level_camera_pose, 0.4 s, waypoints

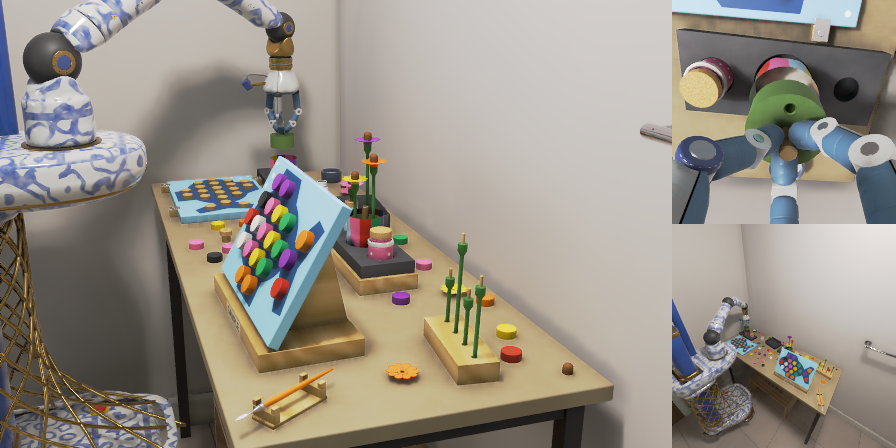R -141 377 2019, -1 100 1, 15 -1 99, 6, tips 0 -9 146, 11 6 146, -10 6 146. Base. Camera 535, 0 30 95, 100 1 0
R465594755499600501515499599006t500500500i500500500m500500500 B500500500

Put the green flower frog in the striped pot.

R465599755499600501515499599002t501513493i480490487m521490486
